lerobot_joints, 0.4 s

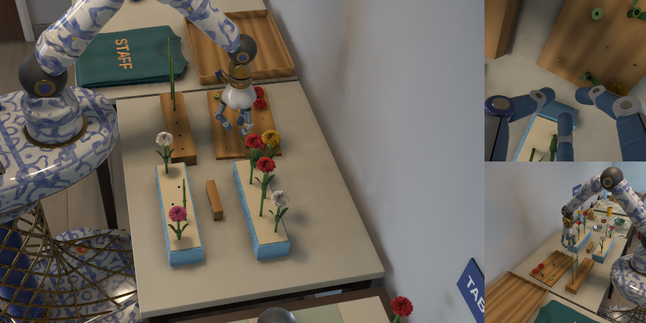R joints 16 36 -10 100 8 45 -5, 494 -193 118, -2 0 -100, 91 -42 -1, 27, tips 0 -21 147, 18 11 147, -19 11 147. Torso joints 566. Base. Camera -184 -1195 1225, 40 57 -72, 84 -54 4
{"j1.pos": 16.3, "j2.pos": 36.4, "j3.pos": -9.9, "j4.pos": 100.1, "j5.pos": 7.7, "j6.pos": 45.0, "j7.pos": -4.8, "grip.pos": 19, "thumb_x.pos": 0.0, "thumb_y.pos": -21.4, "thumb_z.pos": 146.6, "index_x.pos": 18.4, "index_y.pos": 10.7, "index_z.pos": 146.8, "middle_x.pos": -18.5, "middle_y.pos": 10.6, "middle_z.pos": 146.5, "t1.pos": 565.9, "forward.pos": 0.0, "left.pos": 0.0, "turn_left.pos": 0.0}

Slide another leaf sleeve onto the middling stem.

{"j1.pos": 15.4, "j2.pos": 43.0, "j3.pos": -8.9, "j4.pos": 96.3, "j5.pos": 8.7, "j6.pos": 41.8, "j7.pos": -3.5, "grip.pos": 19, "thumb_x.pos": 0.0, "thumb_y.pos": -21.5, "thumb_z.pos": 146.5, "index_x.pos": 19.1, "index_y.pos": 10.7, "index_z.pos": 146.8, "middle_x.pos": -18.4, "middle_y.pos": 10.3, "middle_z.pos": 146.5, "t1.pos": 565.9, "forward.pos": 0.0, "left.pos": 0.0, "turn_left.pos": 0.0}
